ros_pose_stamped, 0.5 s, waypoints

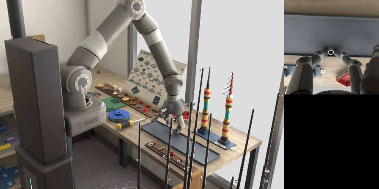R 564 -116 29, 9 -1 -100, 11 99 0, 16, tips 0 -23 177, 30 124 157, 0 16 179, -30 124 157. Base. Camera -612 -1038 856, 66 64 -39, 70 -71 1
pose: {position: {x: 0.5643, y: -0.1162, z: 0.0290}, orientation: {x: 0.054, y: 0.998, z: -0.002, w: 0.045}}
gripper: {position: 0.0165}
thumb: {thumb_x: 0.0000, thumb_y: -0.0234, thumb_z: 0.1767}
index: {index_x: 0.0303, index_y: 0.1244, index_z: 0.1571}
middle: {middle_x: 0.0000, middle_y: 0.0164, middle_z: 0.1785}
ring: {ring_x: -0.0303, ring_y: 0.1243, ring_z: 0.1570}
base: {forward: 0.0000, left: 0.0000, turn_left: 0.000}

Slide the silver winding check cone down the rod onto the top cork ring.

pose: {position: {x: 0.5638, y: -0.1143, z: 0.0415}, orientation: {x: 0.054, y: 0.998, z: 0.002, w: 0.044}}
gripper: {position: 0.0005}
thumb: {thumb_x: 0.0000, thumb_y: -0.0123, thumb_z: 0.1727}
index: {index_x: 0.0303, index_y: 0.1100, index_z: 0.1685}
middle: {middle_x: 0.0000, middle_y: 0.0024, middle_z: 0.1725}
ring: {ring_x: -0.0303, ring_y: 0.1101, ring_z: 0.1683}
